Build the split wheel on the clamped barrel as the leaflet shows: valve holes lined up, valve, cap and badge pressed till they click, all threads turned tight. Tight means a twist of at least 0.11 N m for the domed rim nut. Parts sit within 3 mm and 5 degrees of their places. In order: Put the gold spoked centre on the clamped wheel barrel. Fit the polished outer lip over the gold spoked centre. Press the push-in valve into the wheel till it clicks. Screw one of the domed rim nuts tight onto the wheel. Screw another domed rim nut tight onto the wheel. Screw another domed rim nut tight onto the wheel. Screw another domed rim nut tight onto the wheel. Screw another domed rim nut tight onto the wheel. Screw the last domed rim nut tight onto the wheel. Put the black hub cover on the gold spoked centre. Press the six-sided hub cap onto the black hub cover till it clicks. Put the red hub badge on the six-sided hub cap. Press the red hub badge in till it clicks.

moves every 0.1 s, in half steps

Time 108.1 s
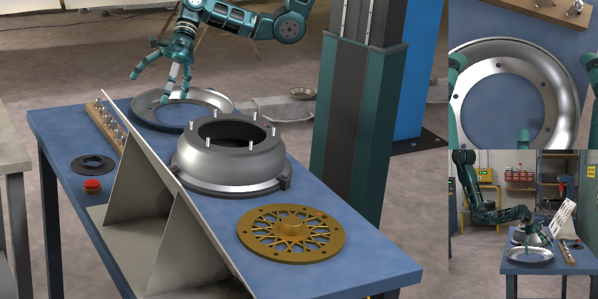C526 R464685717462591486482508598148t500416653i573542653m427542653e548644743

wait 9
R500496500
R502472493t500506500i495497500m505497500
R505448482t500512500i490494500m510494500
R513438452501494504500t500511500i490494500m510494500
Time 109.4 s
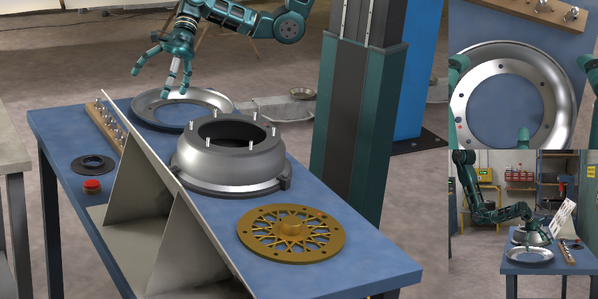C526 R464679716462591486482508598139t500422653i567539653m433539653e547644743

R524444424503490503500t500509500i491495500m509495500
R527448407501488502500t500506500i491495500m509495500
R525452401498488501500t500505500i491495500m509495500
R524452399493488498500t500505500i491495500m509495500
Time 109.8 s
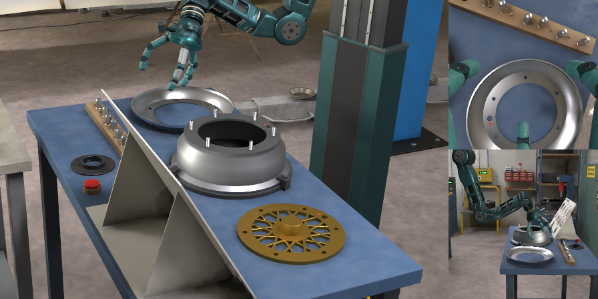C526 R469668698461591484474506596114t500433653i556532653m444532653e546643738

R523450401493490496500t500507500i491495500m509495500
R520448405491492497500t500508500i491495500m509495500
R518448405491492497500t500508500i490494500m510494500
R517450409493494496500t500508500i490494500m510494500
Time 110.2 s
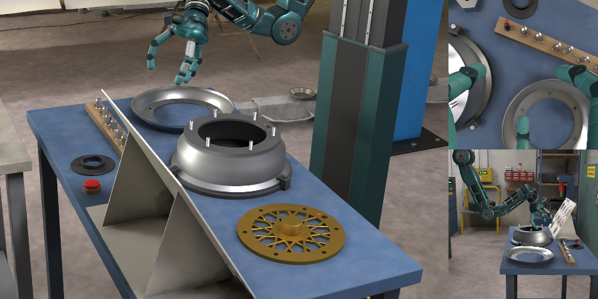C526 R474658678465591476468512594092t500441653i545526653m455526653e541641731

R516458418494494495500t500508500i490494500m510494500
R512478434t500508500i495497500m505497500
R506498450498496499500t500509500i495497500m505497500
R502506472t500512500
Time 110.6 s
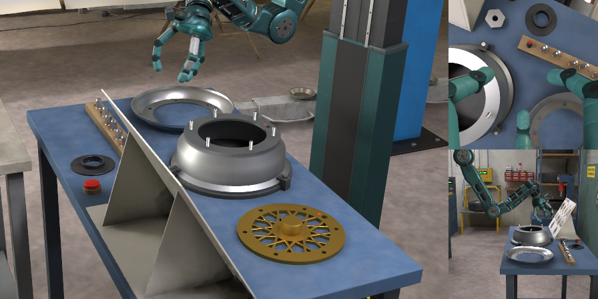C526 R477652663468591473466515593072t500452653i537521653m463521653e538638724

Rt500504499i494496498m506496498
Rt500514496i480488493m520488493
R501500502t500503500i499500500m501500500
Rt500511498i491495498m509495498
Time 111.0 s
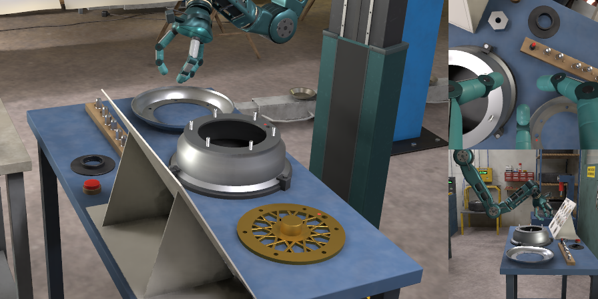C526 R477653662468591473465516593044t500464651i524514649m476514649e538638723

Rt500497502i510506503m490506503
Rt500497501 B501500501
B505500509
B512500522
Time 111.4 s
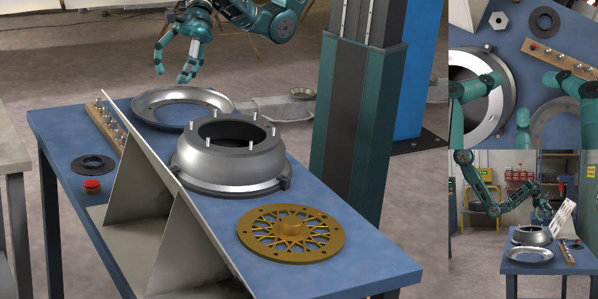C526 R477653661468591472465516592059t500462652i532519652m468519652e537638722

B516500529
R498504494 B512500523
hold
R503498503 B501500502
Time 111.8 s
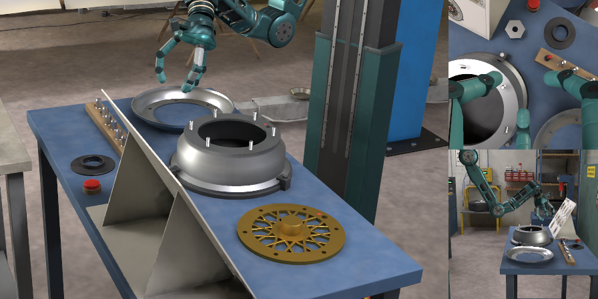C526 R479654650470591471459515590060t500462652i533519652m467519652e537638716

B501500501
R502494508 B502500503
B503500506
B505500508
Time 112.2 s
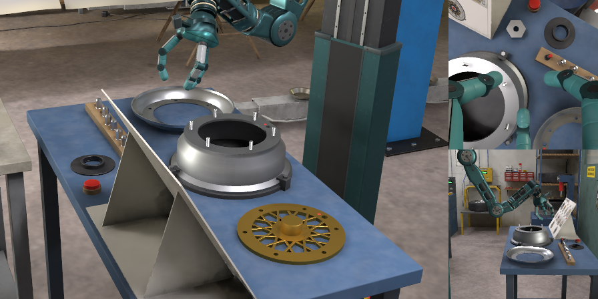C526 R480652651470590470458516590061t500462652i533519652m467519652e536638715

B506500510
B506500511
B506500512
B507500513
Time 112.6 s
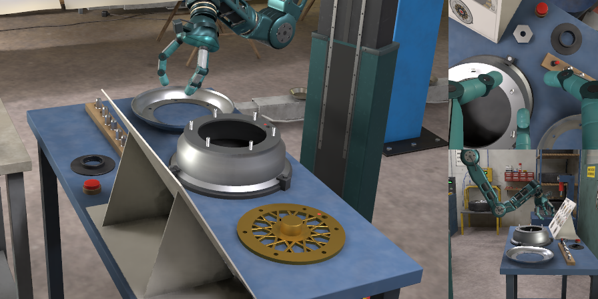C526 R482653645471591469456516588061t500462652i533519652m467519652e536638712

B508500514
B509500515
B509500516
B509500517
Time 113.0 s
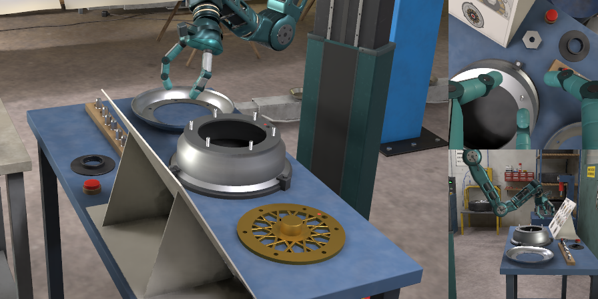C526 R484653638472591468452516586061t500462652i533519652m467519652e535638708

B510500518
B510500519
B510500519
B510500519
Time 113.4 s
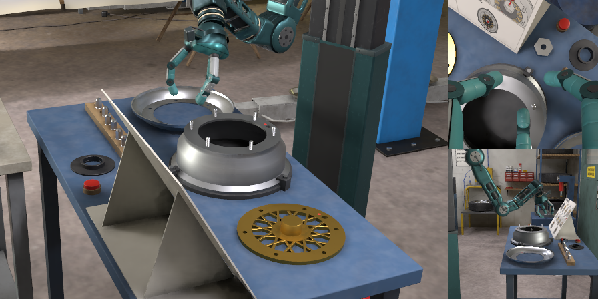C526 R488653630474591467447516584061t500462652i533519652m467519652e535638702

B511500518
B511500518
B510500518
B509500518
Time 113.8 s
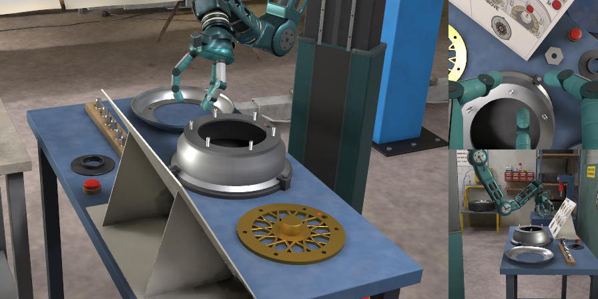C526 R491653622476591465443516581061t500462652i533519652m467519652e535638696

B509500518
B510500517
B509500516
B509500515
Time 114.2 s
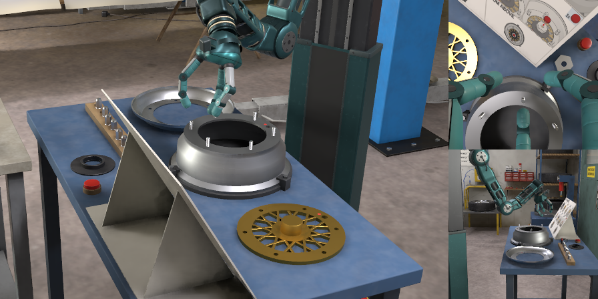C526 R495653615477591464439516578061t500462652i533519652m467519652e535638691

B508500514
B507500513
B506500512
B506500511
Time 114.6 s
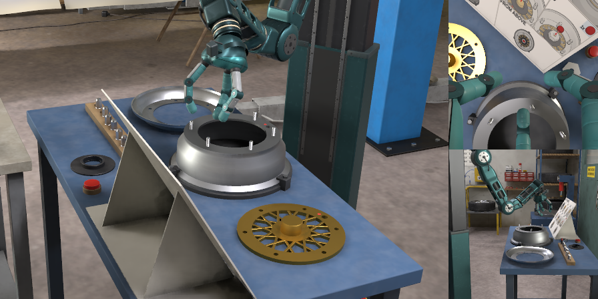C526 R499653609479591463436516575061t500462652i533519652m467519652e535638687

B505500509
B504500508
B504500506
B503500504
